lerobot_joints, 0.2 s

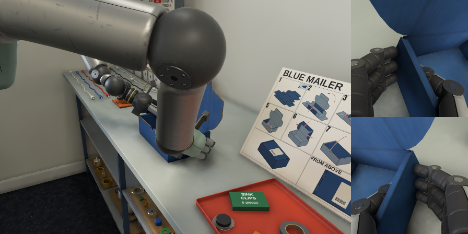R joints 80 46 -136 106 26 -23 -169, 579 -109 841, 68 54 -50, 43 -84 -32, 17, tips 0 -19 143, 23 15 146, 0 16 146, -23 16 146. L joints 80 46 -136 106 26 -23 -170, 580 115 843, 68 -54 -50, -44 -84 31, 17, tips 0 10 143, 23 -26 147, 0 -25 147, -23 -25 146. Torso joints 755. Base. Camera 142 -783 1265, 43 82 -39, 89 -46 0
{"right_j1.pos": 80.2, "right_j2.pos": 45.6, "right_j3.pos": -136.2, "right_j4.pos": 106.5, "right_j5.pos": 25.8, "right_j6.pos": -23.3, "right_j7.pos": -168.6, "right_grip.pos": 14, "right_thumb_x.pos": 0.0, "right_thumb_y.pos": -19.1, "right_thumb_z.pos": 143.4, "right_index_x.pos": 23.0, "right_index_y.pos": 15.5, "right_index_z.pos": 146.2, "right_middle_x.pos": 0.0, "right_middle_y.pos": 15.7, "right_middle_z.pos": 146.1, "right_ring_x.pos": -23.0, "right_ring_y.pos": 15.8, "right_ring_z.pos": 145.9, "left_j1.pos": 79.9, "left_j2.pos": 46.5, "left_j3.pos": -135.9, "left_j4.pos": 106.5, "left_j5.pos": 26.0, "left_j6.pos": -22.6, "left_j7.pos": -169.8, "left_grip.pos": 14, "left_thumb_x.pos": 0.0, "left_thumb_y.pos": 9.8, "left_thumb_z.pos": 142.9, "left_index_x.pos": 23.0, "left_index_y.pos": -25.9, "left_index_z.pos": 147.3, "left_middle_x.pos": 0.0, "left_middle_y.pos": -25.3, "left_middle_z.pos": 146.7, "left_ring_x.pos": -23.0, "left_ring_y.pos": -24.9, "left_ring_z.pos": 146.4, "t1.pos": 755.3, "forward.pos": 0.0, "left.pos": 0.0, "turn_left.pos": 0.0}

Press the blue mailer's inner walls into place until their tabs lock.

{"right_j1.pos": 82.0, "right_j2.pos": 47.5, "right_j3.pos": -134.9, "right_j4.pos": 112.8, "right_j5.pos": 22.5, "right_j6.pos": -31.2, "right_j7.pos": -169.7, "right_grip.pos": 13, "right_thumb_x.pos": 0.0, "right_thumb_y.pos": -18.8, "right_thumb_z.pos": 143.2, "right_index_x.pos": 23.0, "right_index_y.pos": 16.4, "right_index_z.pos": 146.2, "right_middle_x.pos": 0.0, "right_middle_y.pos": 16.6, "right_middle_z.pos": 146.1, "right_ring_x.pos": -23.0, "right_ring_y.pos": 16.8, "right_ring_z.pos": 145.9, "left_j1.pos": 81.9, "left_j2.pos": 48.6, "left_j3.pos": -134.4, "left_j4.pos": 112.9, "left_j5.pos": 21.9, "left_j6.pos": -30.3, "left_j7.pos": -169.8, "left_grip.pos": 13, "left_thumb_x.pos": 0.0, "left_thumb_y.pos": 10.3, "left_thumb_z.pos": 143.0, "left_index_x.pos": 23.0, "left_index_y.pos": -25.8, "left_index_z.pos": 147.3, "left_middle_x.pos": 0.0, "left_middle_y.pos": -24.5, "left_middle_z.pos": 146.5, "left_ring_x.pos": -23.0, "left_ring_y.pos": -25.3, "left_ring_z.pos": 146.4, "t1.pos": 756.4, "forward.pos": 0.1, "left.pos": 0.0, "turn_left.pos": 0.0}
